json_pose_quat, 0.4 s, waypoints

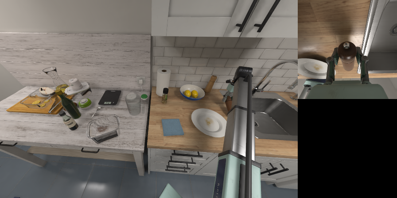R 874 167 68, -11 -8 -99, 63 -78 0, 46. Base. Camera 16 227 600, 55 51 -66, 68 -73 0
{"arm": {"position": [0.874, 0.167, 0.068], "rotation": [0.022, 0.940, 0.335, -0.066], "gripper": 0.046}, "base": [0.000, 0.000, 0.000]}

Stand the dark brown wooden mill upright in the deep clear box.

{"arm": {"position": [0.868, 0.162, 0.080], "rotation": [0.021, 0.940, 0.335, -0.059], "gripper": 0.036}}
